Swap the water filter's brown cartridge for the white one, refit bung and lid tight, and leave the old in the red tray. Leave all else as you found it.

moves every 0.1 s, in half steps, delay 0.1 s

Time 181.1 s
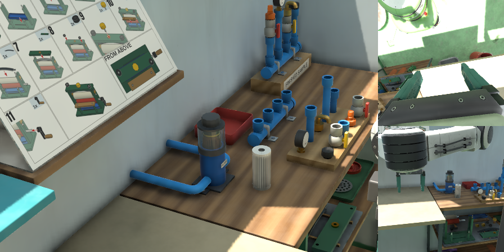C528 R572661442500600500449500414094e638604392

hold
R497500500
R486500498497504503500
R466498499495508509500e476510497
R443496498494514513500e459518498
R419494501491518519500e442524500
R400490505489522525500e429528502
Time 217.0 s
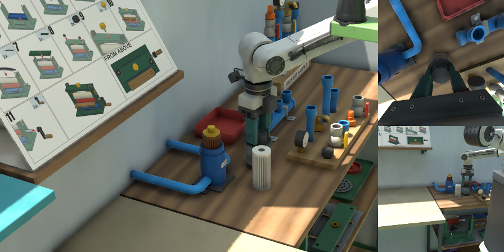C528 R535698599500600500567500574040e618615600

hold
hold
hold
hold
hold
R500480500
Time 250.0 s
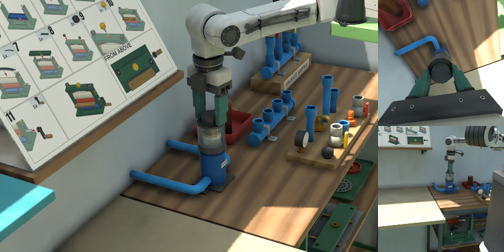C528 R506673581500600500581500441053e590610598

R500500500500378500500e496482502
R501500498500378500500
R500498500500378500500e499482502
R500498500500378500460
R500498500500378500460e499482502
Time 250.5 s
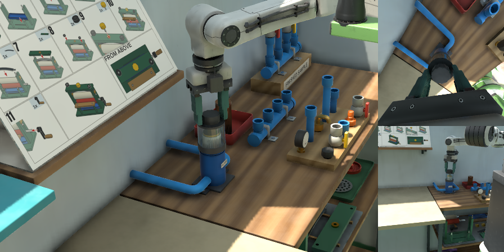C528 R506673582500600500589500546053e590606599

R500500500500386500460
R500498500500428500460
R500500500500472500460
hold
hold
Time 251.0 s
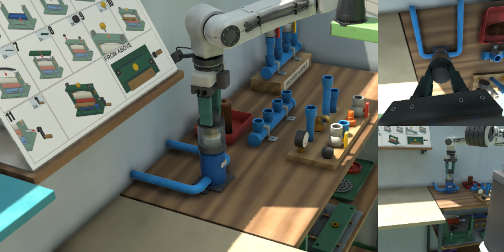C528 R506673581500600500541500591040e589603599

hold
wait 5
R500500500500550500500e500502500
R500500500500600500500
R500502500500620500500e506514500
R500500500502622501500
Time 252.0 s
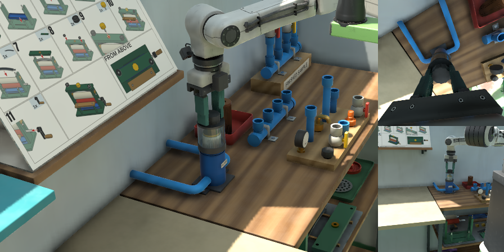C528 R506673582500600500578500563040e589604599

R500500500502622501500e506514500
R500500500502622501500
R500500500502622501500e501516498
R500500500502622501500
R500500500502622501500
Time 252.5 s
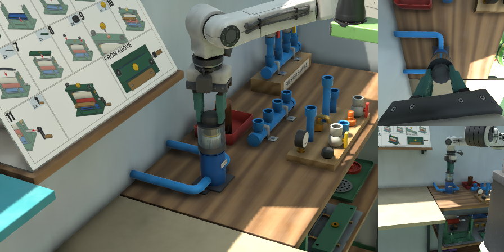C528 R506673582500600500591500458040e590608599

R500500500502622501500e500516497
R500500500500622500500
R500500500500622500500
R500500500501622498500e501522496
R500500500501622498500
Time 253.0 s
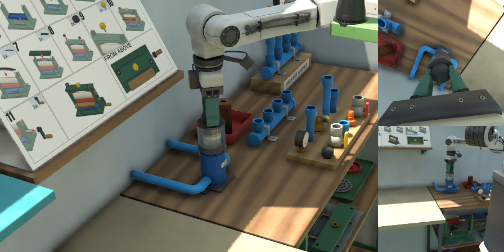C528 R506673581500600500502500400040e591614598

R500500500501622498500e500522494
R500500500501622498500
R500500500501622498500e498522493
R500500500501622498500
R500500500500622500500e497526492
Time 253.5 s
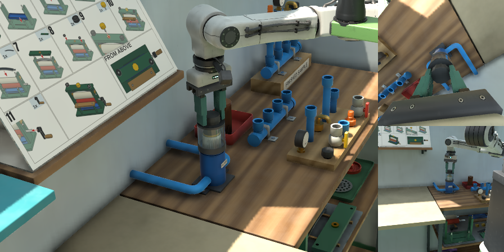C528 R506674581500600500411500455040e591621596

R500500500500622500513
R500500500500622500500e495526490
R500500500500614500500
R500500500500572500500
R500500500500528500500
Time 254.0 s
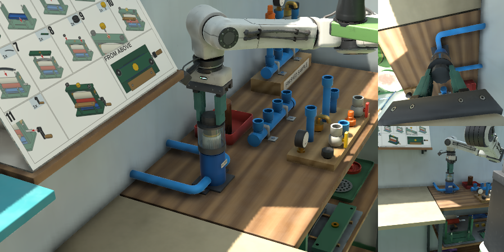C528 R506674581500600500417500555041e590628594

hold
hold
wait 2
R500500500500450500500
R500500500500400500500e502468513
R502498501500380500500
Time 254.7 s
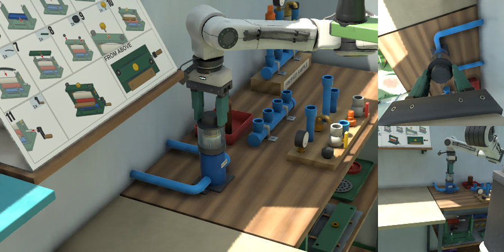C528 R506674581500600500412500548053e590629593

R502498501500378500500
R500500500500378500500e502470510
R501500498500378500500
R500498500501378498500
R500498500501378498500e499472507
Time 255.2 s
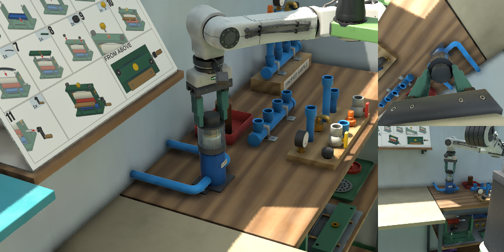C528 R506674582500600500418500443053e591620596

R500498500498378499500
R500498500498378499500e502470507
R500500497500378500500
R500498500500378500500
R500500500500378500500e502478504
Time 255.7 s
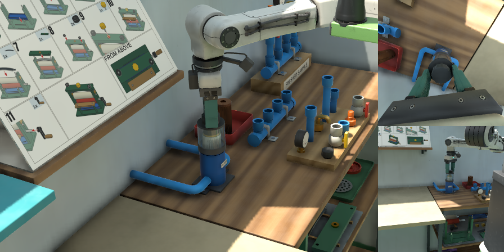C528 R506674582500600500516500401053e590613598

R500500500500378500500
R501498498500378500500
R500500500500378500500e500480503
R500500500500378500500
R500498500500380500500
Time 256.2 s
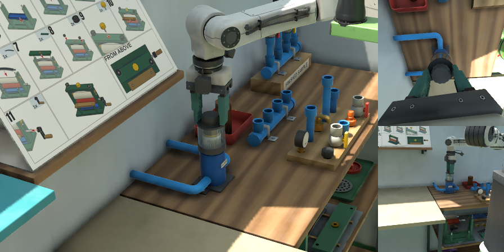C528 R506674582500600500596500471053e590608599

R500500500500380500500e499484502
R500498500500378500460
R500498500500378500460
R500500500500386500460e499484502
R500500500500428500500
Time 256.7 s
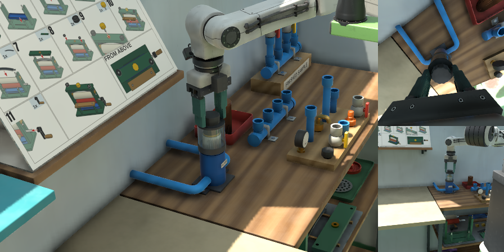C528 R506674582500600500568500573053e590605599

R501498498500472500500
R503498500500494500460
R502498501500500500490
R500498500500502500490
R500498500500502500490
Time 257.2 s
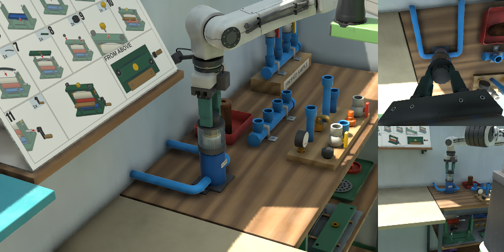C528 R506674582500600500541500591040e589603599

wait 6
R503496500
hold
hold
R500496500500550500500
R500496500500600500500e503508500
R500496500500620500500
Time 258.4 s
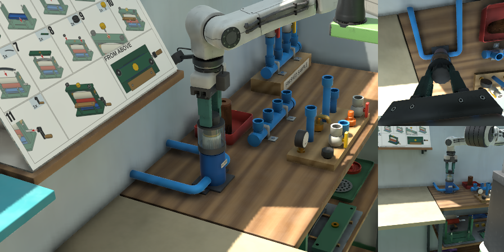C528 R506674582500600500553500585040e589604599

R500496500500620500500
R500496500500622500500e501514498
R500496500500622500500
R500496500500622500500e501512498
R500496500500622500500
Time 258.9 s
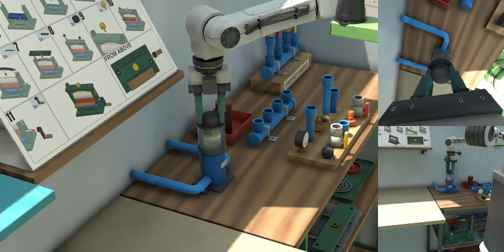C528 R506674582500600500600500490040e590608599

R500496500500622500500e501514498
R500496500500622500500
R500496500500622500500
R500496500500622500500e498520496
R500496500500622500500
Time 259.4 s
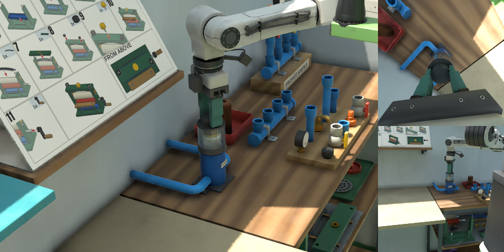C528 R506674582500600500535500406040e591613598

R500496500500622500500e498518496
R499496502500622500500
R499496502500622500500e497520495
R499496502500622500500
R499496502500624500500
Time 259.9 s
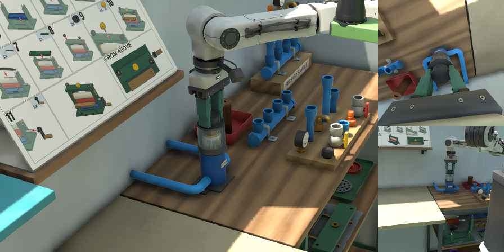C528 R506674581500600500431500428040e591619597

R499496502500624500500e497524492
R499496502500622500513
R502496501500622500500e498526490
R502496501500614500500
R502496501500572500500
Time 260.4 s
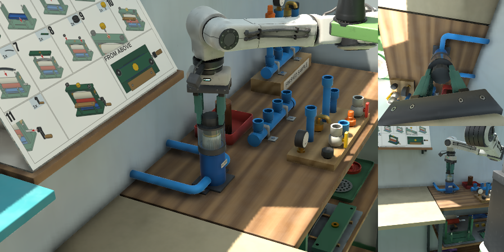C528 R506674581500600500405500531040e591627594

R502496501500528500500
hold
hold
hold
hold
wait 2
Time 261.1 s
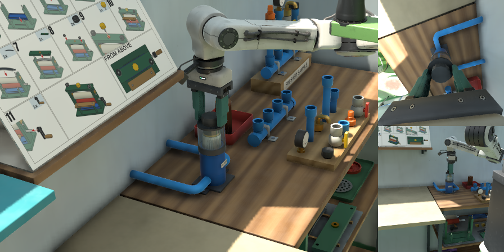C528 R506674582500600500420500560053e590629593

R498500499
hold
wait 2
R501500498500452500500e502484507
R501500498500406500500
R500498500500388500500e502466513
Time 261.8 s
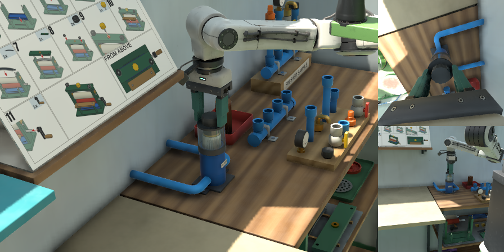C528 R506674581500600500413500549053e590628593

R500498500500386500500
R500498500500384500500
R501500498500384500500e501472508
R500498500500386500500
R500498500500386500500e496470507
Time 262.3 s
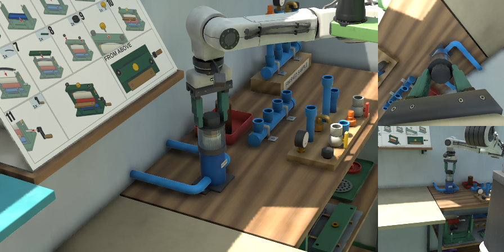C528 R506674581500600500414500449053e591621596

R500500500500386500500
R500500500500384500500
R500500500500384500500e496476505
R500498500500386500500
R502498501500386500500
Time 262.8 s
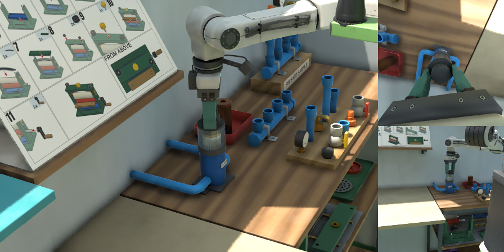C528 R506674581500600500502500400053e591614598

R500500500500386500500e497480503
R500498500500386500500
R501498498500384500500
R500500500500384500500e500480503
R500498500500386500500
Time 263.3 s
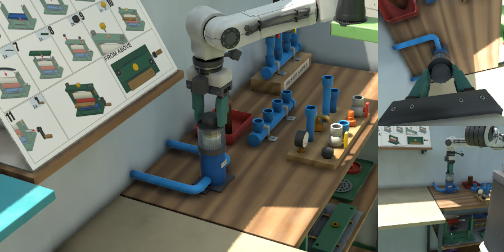C528 R506674581500600500588500452053e590609599

R500498500500386500500
R500500500500384500500e499484502
R500500500500384500500
R500498500500386500460e499482502
R500498500500386500460
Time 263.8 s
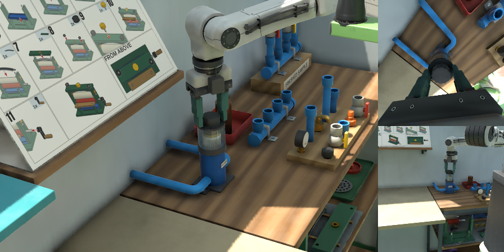C528 R506674581500600500585500553053e589605599

R500498500500392500460
R501500498500432500460
R501500498500474500460e504492501
hold
hold
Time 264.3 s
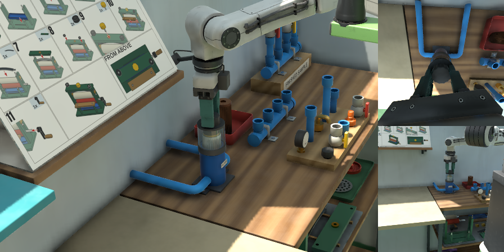C528 R506674581500600500528500596040e589602599

hold
hold
R501500498500550500500
R501500498500596500500e503512500
R501500498500616500500
R501500498500618500500e503512500
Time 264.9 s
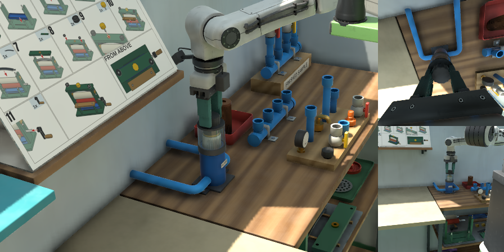C528 R506674582500600500558500582040e589603599

R501500498500620500500
R501500498502620501500
R501500498502618501500e504518498
R501500498502618501500
R500500500500618500500e501514498
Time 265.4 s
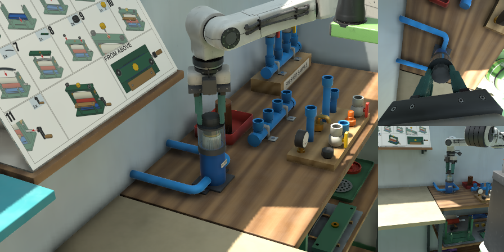C528 R506674582500600500599500489040e590607599

R500500500500618500500
R498500499502618501500
R498500499502618501500e503520497
R500500500502616501500
R500500500500616500500e501522496
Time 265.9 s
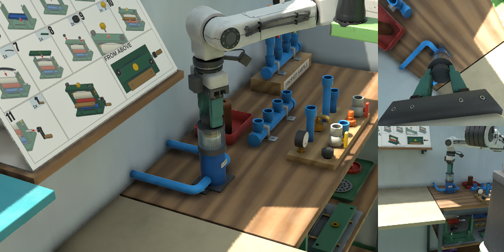C528 R506674581500600500537500407040e590612598

R500500500500618500500
R500500500502618501500e501520496
R500500500500616500500
R500500500500616500500
R500500500501616498500e498524493
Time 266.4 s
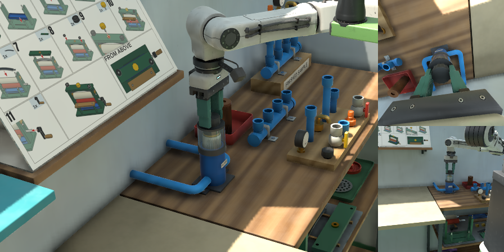C528 R506675581500600500436500423040e591618597

R500500500501616498500
R500500500501618498500e497524492
R500500500500618500513
R500500500500616500500e496528489
R500500500501608498500
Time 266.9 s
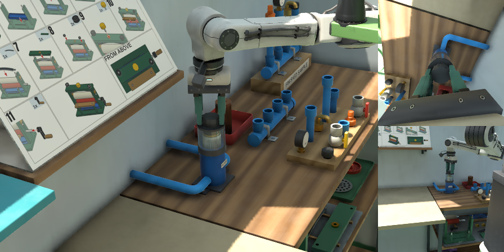C528 R506675581499600500402500519040e591626595

R500500500500570500500
R500500500500528500500
hold
hold
hold
